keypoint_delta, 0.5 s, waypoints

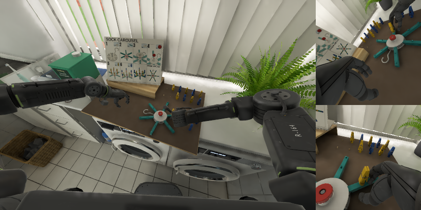R 99 542 375, -33 91 25, 70 6 71, 31, tips 13 17 104, 20 63 105, 5 58 104, -8 33 54, -18 33 47. L -201 459 402, 0 100 0, -73 0 -68, 36, tips 12 -15 104, 20 -63 105, 6 -64 105, -8 -34 55, -18 -33 50. Base. Head 2 49. Camera 584, 0 76 65, 100 0 0

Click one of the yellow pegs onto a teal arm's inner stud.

R490488521523514458512512480t500499500i500499500m500511502r500500501l500500501 L501501501502499503496499497t500500500m500500500r500500500l500500499 B500500500
